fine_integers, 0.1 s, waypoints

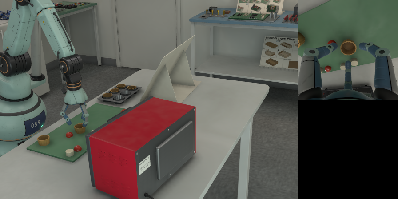R 364 -87 812, 1 0 -100, 77 63 0, 63, tips 0 -39 146, 34 20 147, -34 19 147. Base. Camera 1295 -1247 1520, -42 82 -40, 90 43 -5
36440,-8684,81163,13396,28351,24,6272,0,-3948,14634,3384,1992,14696,-3417,1948,14675,0,0,0

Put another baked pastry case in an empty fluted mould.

36439,-8690,79563,13390,28354,19,6289,0,-3957,14632,3408,2016,14702,-3424,1960,14669,-14,11,0
